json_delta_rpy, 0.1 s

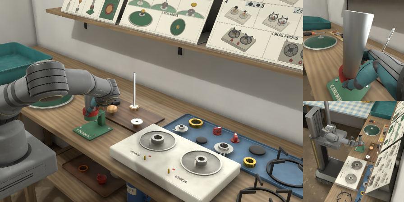R 412 35 918, -28 53 -80, 89 46 0, 52, tips 10 8 104, 19 72 106, 4 73 105. Base. Camera -253 -895 1499, 66 61 -43, 69 -73 2

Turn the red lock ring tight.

{"arm": {"grip": 0.47}}
